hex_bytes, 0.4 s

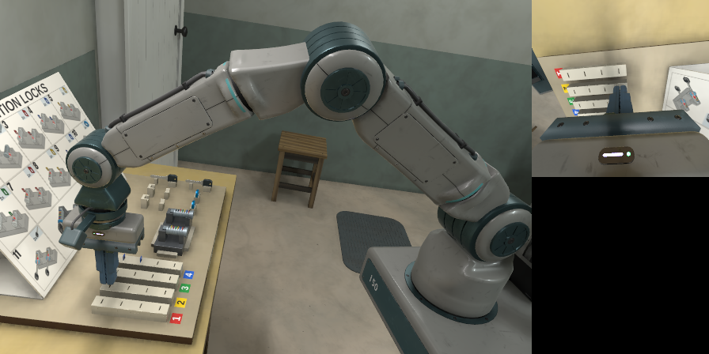R -199 501 516, 1 100 1, -100 1 3, 0. Base. Camera 1390, 7 47 88, 99 -14 0

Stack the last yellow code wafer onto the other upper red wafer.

4D66E3669800800800FFF800800800
